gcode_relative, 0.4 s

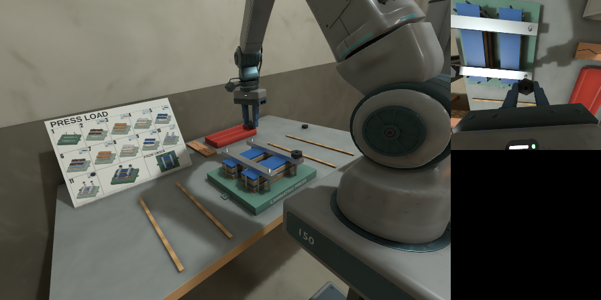R -35 -476 167, 0 1 -100, 24 -97 -1, 30. Base. Camera 416 104 404, -45 -79 -42, -84 53 -10

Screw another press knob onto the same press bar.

G91 G1 X-0.2 Y0.6 Z-28.3 A-0.3 B-0.4 C0.0 S16.4
